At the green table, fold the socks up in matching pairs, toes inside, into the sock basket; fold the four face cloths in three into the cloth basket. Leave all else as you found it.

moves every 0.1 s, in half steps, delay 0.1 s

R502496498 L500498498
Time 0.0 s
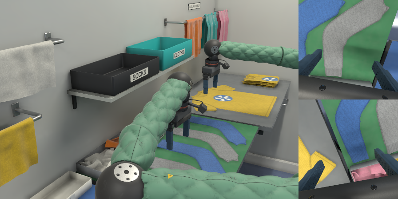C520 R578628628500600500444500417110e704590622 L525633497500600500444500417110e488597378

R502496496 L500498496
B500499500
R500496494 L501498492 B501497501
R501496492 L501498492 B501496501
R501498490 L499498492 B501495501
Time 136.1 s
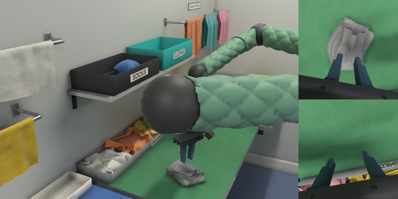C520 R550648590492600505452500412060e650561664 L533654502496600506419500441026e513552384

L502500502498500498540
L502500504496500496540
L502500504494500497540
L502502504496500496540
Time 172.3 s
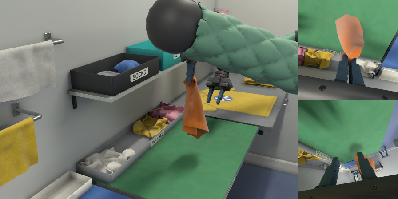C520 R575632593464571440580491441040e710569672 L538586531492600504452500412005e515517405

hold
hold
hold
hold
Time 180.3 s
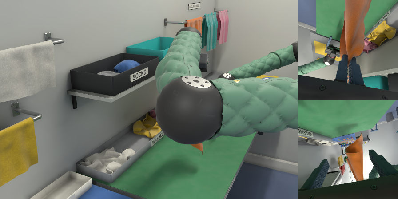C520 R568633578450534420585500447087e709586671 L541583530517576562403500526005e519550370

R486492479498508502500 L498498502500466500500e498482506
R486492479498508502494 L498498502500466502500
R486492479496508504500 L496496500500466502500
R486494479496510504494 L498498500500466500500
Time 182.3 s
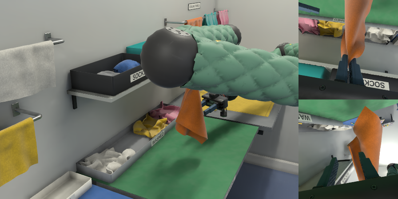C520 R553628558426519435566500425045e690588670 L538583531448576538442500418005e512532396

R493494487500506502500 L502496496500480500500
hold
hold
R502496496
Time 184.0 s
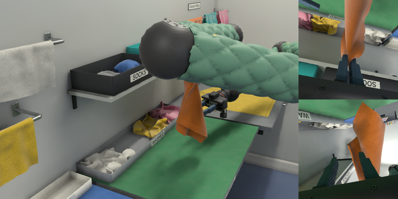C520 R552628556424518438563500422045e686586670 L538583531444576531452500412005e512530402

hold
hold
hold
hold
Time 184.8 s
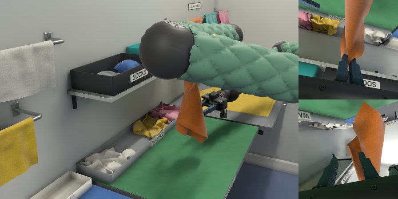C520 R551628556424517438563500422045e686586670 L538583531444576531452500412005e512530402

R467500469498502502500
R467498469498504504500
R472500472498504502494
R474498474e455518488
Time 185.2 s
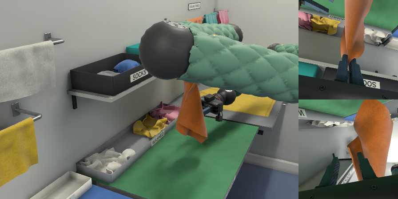C520 R544628551422515439561500421033e677589669 L537583531444577531452500412005e512530402

R474496476500502502494e459516489
R478498478
R478498480
R478500480
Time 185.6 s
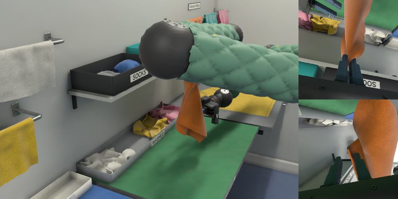C520 R539628546421514440561501420027e668590667 L538583531444576531452500412005e512529402

R478500482
R480500482
R480498482
R480498480
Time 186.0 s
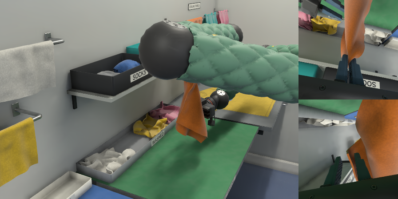C520 R534629543421514440561500420027e661590665 L537583531444576531452500412005e512529402

R480500480
R482500481
R489498489
hold
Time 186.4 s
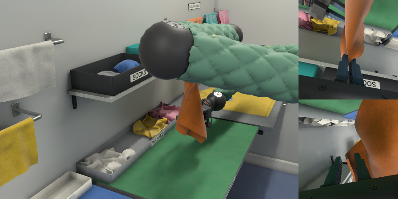C520 R530629539421514440561501420027e654589663 L537583531444576531452500412005e512529402

hold
hold
R502498498
hold
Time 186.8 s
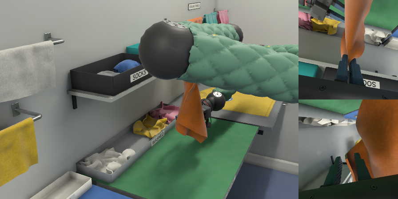C520 R530629539421514440560501420027e654589663 L538583531444576531452500412005e512529402

hold
hold
R502496498500500500494
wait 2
R502498498500500500494
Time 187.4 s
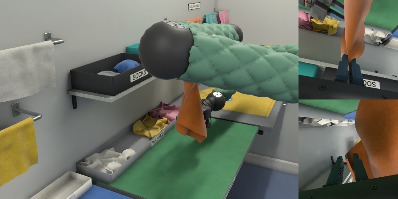C520 R530629539421514440560500420021e653589663 L537583531444576531452500412005e512529402

hold
R502496500500500500494
R502496500
R502496498500500500497
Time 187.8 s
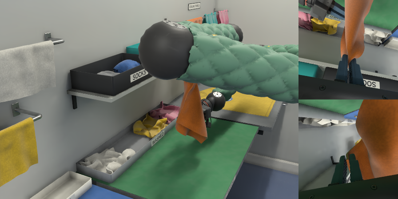C520 R530629539421514440560500420008e653589663 L537583531444576531452500412005e512529402

hold
R502498498500500500497
hold
hold
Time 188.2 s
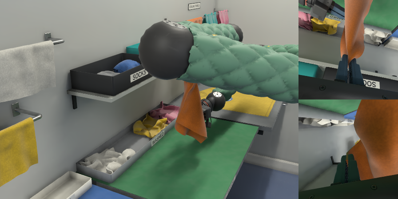C520 R530629539421514440560500420002e653589663 L537583531444576531452500412005e512529402

R502496500500500502504
hold
R502496498500500500500
hold
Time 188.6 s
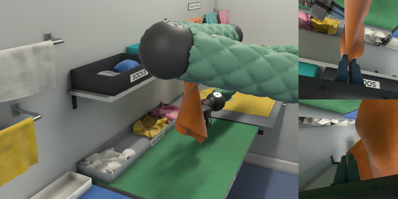C520 R530629539421513440560500420003e654590663 L537583531444576531452500412005e512529402

R502498498
hold
hold
hold
R517488511507496493500e507468507 L508500497498500496500
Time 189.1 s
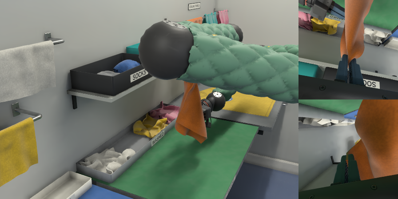C520 R530629539421514440560500420003e654589663 L537583531444576531452500412005e512529402

R534480521513492487500e513418517 L512504497495500492500
R542472529517488485500e511376517 L516506497495498492500
R542476527517488485500 L516508495495498490500
R542476527517488483500 L514508495495500490500
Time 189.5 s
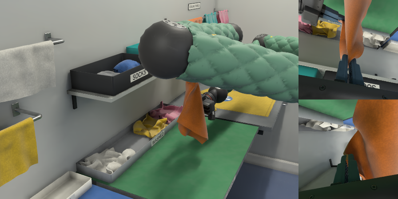C520 R536626543426525437565502424003e656575666 L540585530447580529452500412005e512529403

R542476529517488483500 L512506495495500490500
R540476529517488483500 L514506495495500490500
R542476529519488482500 L514506495495500490500
R544474528519488482500 L516508495495500490500
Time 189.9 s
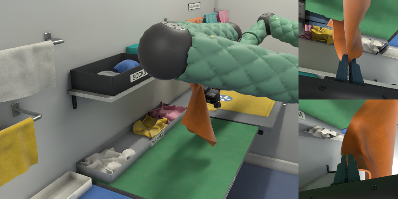C520 R545622549435540435571502430003e660547666 L542586530453584526452500412005e511530404

R547472532519488482500 L516508495495500490500
R547474532519488482500 L516508495493500491500
R547474532520488480500e515388463 L516508495493500489500
R546476528522488480500e515402463 L518508495495498488500
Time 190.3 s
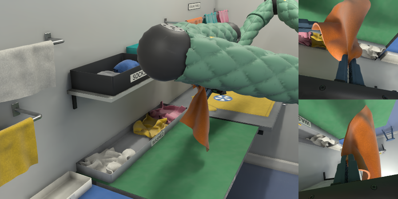C520 R554617556446555437577501436003e665521661 L545589529459589522452500413005e511531405

R546478524522488480500 L522512496495498488500e497504514
R544482518524490480500e505424461 L526516496493500489500e493508517
R543482515527492482500e504442470 L528520498493500487500e493514519
R541486511527492482500e504458478 L528522496493500485500
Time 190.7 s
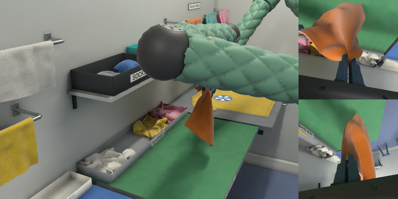C520 R564613561459572443581500442003e670500652 L549592529467593518452500412005e510532407

R541486513527492482500e502466480 L530522498491500485500
R543486513527492482500e502468478 L530522498491500487500
R543484511527494482500e498468478 L530520498493500487500
R543482511527494482500e496468476 L530522496493500487500
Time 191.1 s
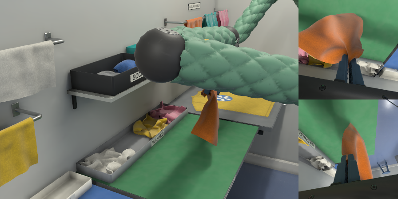C520 R572610564472585456584500446003e673490647 L555597528477597512452500412005e509534411

R541482511527494482500e494468474 L530520496493500487500
R543482513524492480500e492478481 L530522496493500485500
R543482513524492480500e493488489 L530520496493500485500
R541482511525492482500e492496497 L528520496493500487500
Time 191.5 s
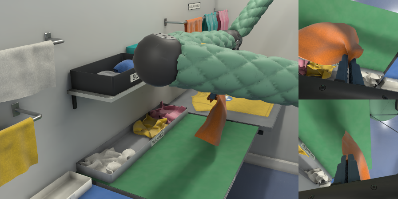C520 R581607567486595471587498450003e675482641 L561602528487599507452500412005e508537414

R529488508517496489500e490504499 L520514496495500490500
R512494503508498495500
L504496500
hold
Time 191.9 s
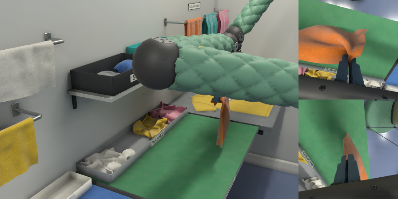C520 R586605569493598481588497452003e675480640 L564605528493600505452501412005e507540416

hold
hold
hold
hold
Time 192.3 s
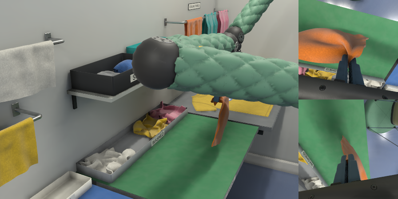C520 R586605569493598481588497452003e675480640 L564605528493600505452501413005e507539416

hold
hold
hold
hold
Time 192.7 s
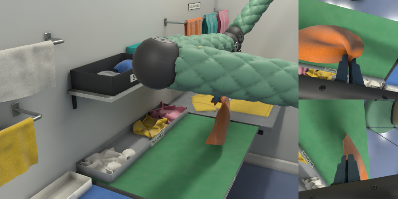C520 R586605569493598481588497452003e675480640 L564605528493600505452501413005e507539416

hold
hold
hold
hold
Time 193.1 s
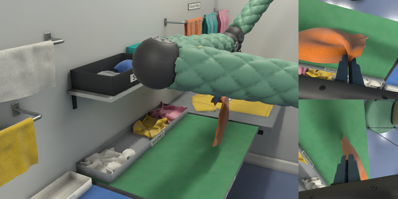C520 R586605569493598481588497452003e675480640 L564605528493600505452501413005e507539416

hold
hold
hold
R525506484500498496500e492536527 L525508484498498496500
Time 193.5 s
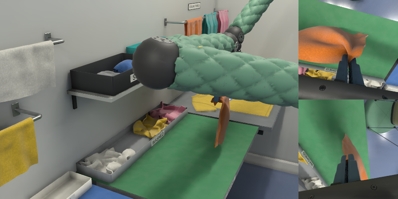C520 R586605569493598481588497452003e675480640 L564605528493600505452501413005e507539416

R548516472499498492500e494562547 L548518472495498492500
R554524472497500490500e492566547 L554522472495500492500
R546524476497500492500e487562541 L546522476495500490500
R525524486500498494500e481564538 L525526486495500492500
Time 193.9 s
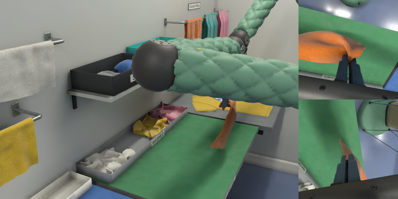C520 R594609564498598480588492452003e676489646 L573609523497600502452500412005e507541417

R504526496e477568536 L504528496
R488530503500500498500e475570534 L488530503
R481530508e475570534 L481530508
R479530510e474570530 L479530510
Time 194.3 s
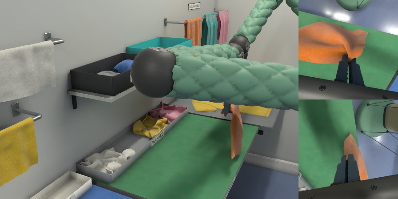C520 R594615564500598480588490453003e673501653 L573615523500600500452500412005e506545418

R479530510498500498500e474572528 L477530512
R475534512498500496500e472576526 L475532512
R469538515498498494500e466582525 L469536517
R465538517497498492500e463578519 L465538517
